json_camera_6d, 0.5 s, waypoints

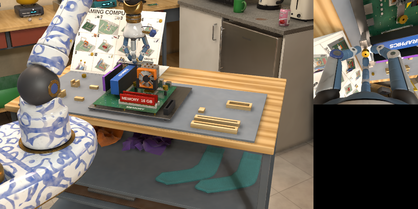R -86 -186 1600, 2 90 43, -90 20 -39, 27, tips 0 -22 146, 19 11 147, -19 11 146. Base. Camera 638, -2 -90 -43
{"arm": {"position": [-0.086, -0.186, 1.600], "rotation": [0.438, 0.376, -0.816, -0.899, 0.201, -0.390], "gripper": 0.027, "thumb": [0.000, -0.022, 0.146], "index": [0.019, 0.011, 0.147], "middle": [-0.019, 0.011, 0.146]}, "base": [0.000, 0.000, 0.000]}

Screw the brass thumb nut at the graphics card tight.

{"arm": {"position": [-0.087, -0.186, 1.602], "rotation": [0.327, 0.397, -0.857, -0.945, 0.154, -0.289], "gripper": 0.011, "thumb": [0.000, -0.014, 0.146], "index": [0.011, 0.006, 0.147], "middle": [-0.012, 0.007, 0.147]}, "base": [0.000, 0.000, 0.000]}
